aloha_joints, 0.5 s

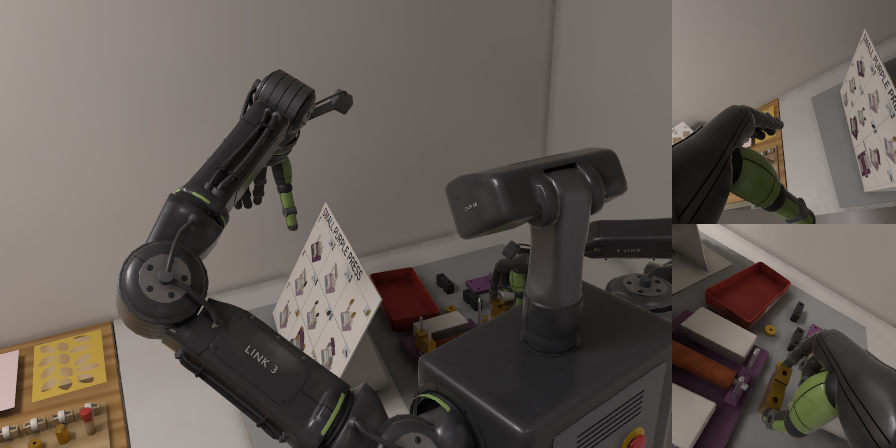R joints 91 92 -101 125 -121 51 -118, 420 -366 104, 5 21 -98, 97 -24 0, 33, tips 15 13 124, 15 79 125, 7 45 63, -10 43 56, -22 42 51. L joints 134 32 -86 90 96 -97 59, 456 117 469, 0 0 -100, -100 0 0, 96, tips 15 12 123, 21 -106 124, 4 -106 125, -13 -107 122, -28 -104 102. Torso joints 440. Base. Camera -400 550 912, 75 -48 -45, -57 -82 -8
[2.339, 0.564, -1.506, 1.579, 1.677, -1.699, 1.025, 1.00, 0.015, 0.012, 0.123, 0.021, -0.106, 0.124, 0.004, -0.106, 0.125, -0.013, -0.107, 0.122, -0.028, -0.104, 0.102, 1.587, 1.599, -1.754, 2.175, -2.104, 0.882, -2.057, 0.35, 0.015, 0.013, 0.124, 0.015, 0.079, 0.125, 0.007, 0.045, 0.063, -0.010, 0.043, 0.056, -0.022, 0.042, 0.051, 0.440, 0.000, 0.000, 0.000]

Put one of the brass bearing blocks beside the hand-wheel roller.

[2.339, 0.565, -1.506, 1.580, 1.677, -1.700, 1.025, 1.00, 0.015, 0.012, 0.123, 0.021, -0.106, 0.124, 0.004, -0.106, 0.125, -0.013, -0.107, 0.122, -0.028, -0.104, 0.102, 1.480, 1.582, -1.827, 2.124, -2.259, 0.734, -1.972, 0.19, 0.016, 0.028, 0.122, 0.017, 0.063, 0.123, 0.007, 0.044, 0.064, -0.010, 0.043, 0.056, -0.021, 0.042, 0.051, 0.440, 0.000, 0.000, 0.000]
